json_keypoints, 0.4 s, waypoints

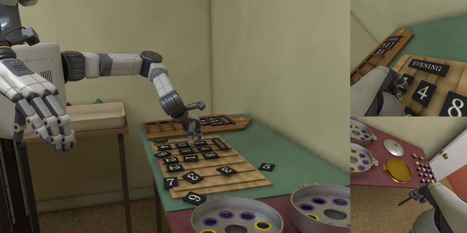R 516 -353 323, 0 0 -100, 100 0 0, 96, tips 15 -12 123, 21 106 124, 4 106 125, -13 107 122, -28 104 102. L 474 430 62, 13 11 -99, 3 -99 -11, 39, tips 15 -10 125, 15 -84 126, 6 -43 74, -10 -40 66, -22 -39 59. Base. Camera 959 -744 488, -43 87 -25, 90 43 -5
{"right": {"points": [515.8, -352.7, 442.6, 457.9, -352.7, 322.6, 573.9, -352.9, 322.7], "thumb": [14.9, -12.0, 123.1], "index": [21.1, 105.6, 124.2], "middle": [3.9, 106.3, 125.3], "ring": [-12.5, 106.7, 121.6], "little": [-28.1, 104.4, 102.2]}, "left": {"points": [458.6, 416.4, 180.0, 474.6, 400.6, 58.5, 472.9, 459.3, 65.0], "thumb": [15.3, -9.5, 124.7], "index": [15.1, -83.7, 125.5], "middle": [6.0, -43.4, 74.4], "ring": [-9.7, -40.0, 65.8], "little": [-21.6, -39.2, 59.4]}, "base": [0.0, 0.0, 0.000]}

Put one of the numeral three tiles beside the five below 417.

{"right": {"points": [515.8, -352.5, 442.7, 457.9, -352.4, 322.7, 573.9, -352.6, 322.8]}, "left": {"points": [492.0, 281.1, 178.9, 509.2, 259.5, 58.6, 520.9, 316.3, 64.2], "thumb": [15.4, -9.8, 124.7], "index": [15.1, -83.8, 125.5], "middle": [5.8, -43.5, 74.8], "little": [-21.5, -39.2, 59.4]}, "base": [0.0, -0.1, 0.000]}
